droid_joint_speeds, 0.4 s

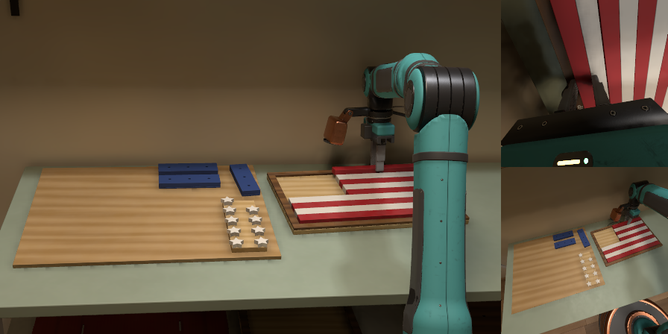R joints -10 23 87 -3 79 -100, 825 125 44, -14 -8 -99, -92 -35 16, 27. Camera -910 201 823, 89 14 -43, 17 -98 5

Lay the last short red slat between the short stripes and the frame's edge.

[0.01, 0.00, 0.01, 0.00, -0.01, -0.01, 0.82]
